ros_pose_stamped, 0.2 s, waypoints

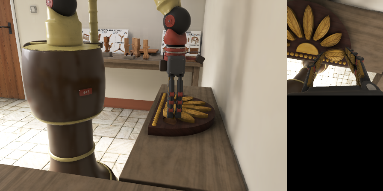R 620 95 832, 0 0 -100, 76 -64 0, 76. Camera 1071 -457 1103, -70 65 -31, 68 74 2
pose: {position: {x: 0.6205, y: 0.0947, z: 0.8321}, orientation: {x: -0.907, y: -0.422, z: -0.001, w: 0.002}}
gripper: {position: 0.0763}

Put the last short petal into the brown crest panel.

pose: {position: {x: 0.6204, y: 0.0951, z: 0.8295}, orientation: {x: -0.908, y: -0.419, z: 0.001, w: 0.001}}
gripper: {position: 0.0671}
